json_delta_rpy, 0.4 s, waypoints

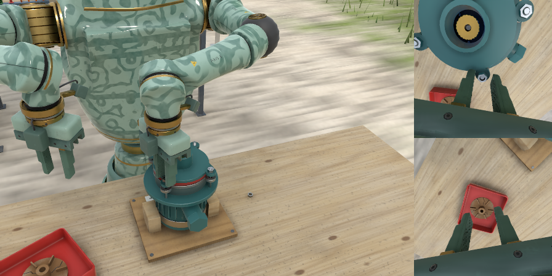R 458 -254 240, -1 0 -100, 61 79 -1, 36. L 509 -56 204, 1 0 -100, 96 28 1, 26. Base. Camera 1072 -221 720, -74 34 -58, 39 92 4

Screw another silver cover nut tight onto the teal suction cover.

{"right": {"position": {"x": -0.1, "y": 0.1, "z": 0.0}, "rotation": {"roll": 0.0, "pitch": -0.1, "yaw": 0.0}}, "left": {"position": {"x": 0.0, "y": 0.1, "z": -0.3}, "rotation": {"roll": -0.5, "pitch": 0.3, "yaw": 53.2}}, "base": {"forward": 0.1, "left": 0.0, "turn_left": 0.0}}
